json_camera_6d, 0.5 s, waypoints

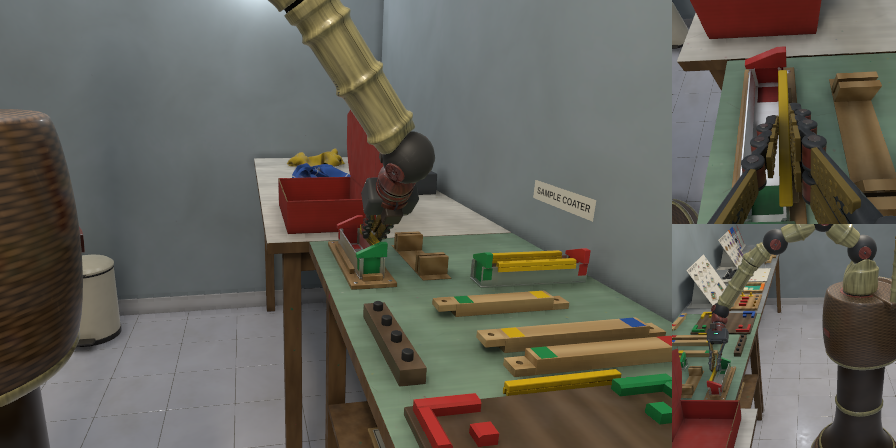R 76 14 1033, -14 43 89, 98 -4 17, 11. Base. Camera 374, 1 -96 -27
{"arm": {"position": [0.076, 0.014, 1.033], "rotation": [-0.106, -0.902, 0.420, 0.984, -0.036, 0.172], "gripper": 0.011}, "base": [0.000, 0.000, 0.000]}

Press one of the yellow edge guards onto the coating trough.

{"arm": {"position": [0.072, 0.028, 1.036], "rotation": [-0.106, -0.901, 0.420, 0.985, -0.036, 0.171], "gripper": 0.000}, "base": [0.000, 0.001, 0.000]}
